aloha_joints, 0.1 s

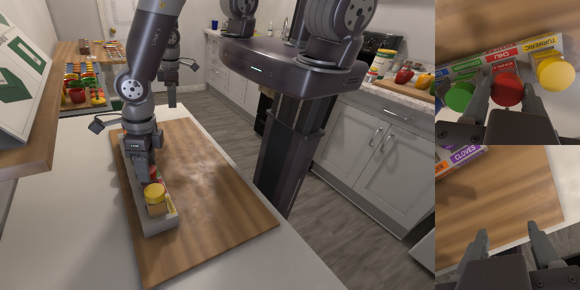R joints 7 21 51 112 0 -4 9, 297 -217 162, 0 0 -100, -26 -96 0, 59. L joints -13 44 43 67 0 25 166, 467 94 126, 0 0 -100, 46 89 0, 46. Torso joints 871. Base. Camera 525 525 495, -43 -71 -57, -88 47 7
[-0.231, 0.769, 0.758, 1.177, -0.006, 0.436, 2.901, 0.49, 0.119, 0.367, 0.887, 1.948, 0.000, -0.062, 0.148, 0.63, 0.871, 0.000, 0.000, 0.000]

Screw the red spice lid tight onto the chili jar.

[-0.231, 0.783, 0.760, 1.169, -0.006, 0.427, 2.900, 0.43, 0.118, 0.369, 0.887, 1.947, 0.002, -0.061, 0.147, 0.63, 0.871, 0.000, 0.000, 0.000]
